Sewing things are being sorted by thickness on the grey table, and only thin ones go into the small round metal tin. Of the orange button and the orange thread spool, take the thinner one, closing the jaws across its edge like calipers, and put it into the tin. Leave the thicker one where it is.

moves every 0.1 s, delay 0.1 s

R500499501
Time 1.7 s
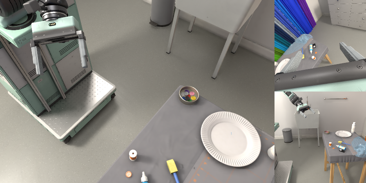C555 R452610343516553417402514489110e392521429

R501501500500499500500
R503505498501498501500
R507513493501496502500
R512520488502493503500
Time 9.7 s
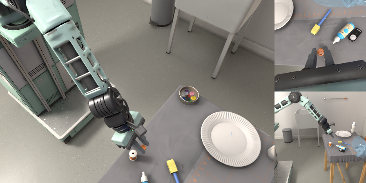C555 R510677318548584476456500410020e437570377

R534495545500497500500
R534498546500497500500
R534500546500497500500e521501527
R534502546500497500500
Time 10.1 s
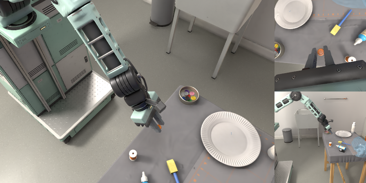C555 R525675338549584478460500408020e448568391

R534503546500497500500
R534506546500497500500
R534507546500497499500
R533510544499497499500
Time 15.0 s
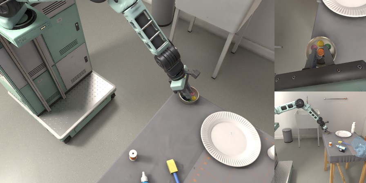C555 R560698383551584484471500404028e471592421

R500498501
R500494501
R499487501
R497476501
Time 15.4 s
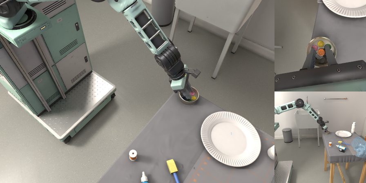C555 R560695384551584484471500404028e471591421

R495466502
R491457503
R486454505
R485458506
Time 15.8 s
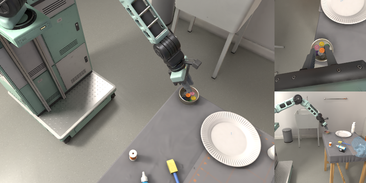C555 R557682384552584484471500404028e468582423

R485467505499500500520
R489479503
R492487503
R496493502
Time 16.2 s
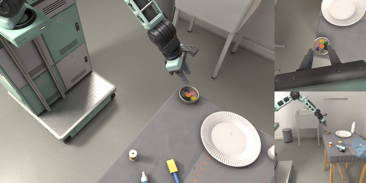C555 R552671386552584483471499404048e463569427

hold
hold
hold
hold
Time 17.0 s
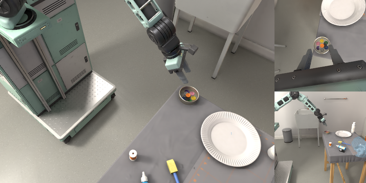C555 R551670386552584484471499404048e462567427

hold
hold
hold
hold
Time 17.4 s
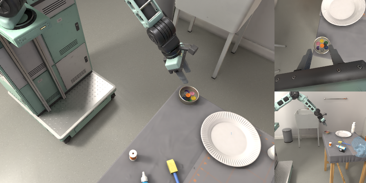C555 R551670386552584484471499404048e462567427

done
